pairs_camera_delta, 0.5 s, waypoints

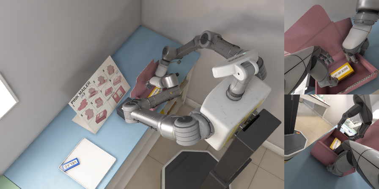R 132 -83 2075, -4 58 81, -49 70 -52, 5, tips 16 37 134, 25 58 135, 7 57 135, -11 56 132. L 89 -41 1951, -1 52 85, 82 49 -29, 55, tips 13 -15 134, 25 -86 135, 6 -87 135, -11 -87 132. Base. Camera 2527, 1 -53 -85

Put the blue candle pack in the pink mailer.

R: position x=+0 y=+0 z=+0 grip=-5 thumb thumb_x=-6 thumb_y=+20 thumb_z=-7 index index_x=-3 index_y=-11 index_z=-4 middle middle_x=-1 middle_y=-4 middle_z=-1 ring ring_x=+0 ring_y=-3 ring_z=-1 | L: position x=+1 y=-2 z=-6 rotation rx=-0.4 ry=+0.0 rz=+0.0 grip=+1 thumb thumb_x=+0 thumb_y=+0 thumb_z=+0 index index_x=+0 index_y=+0 index_z=+0 middle middle_x=+0 middle_y=-1 middle_z=+1 ring ring_x=+0 ring_y=+0 ring_z=+0 | base forward=+0 left=+0 turn_left=+0.0
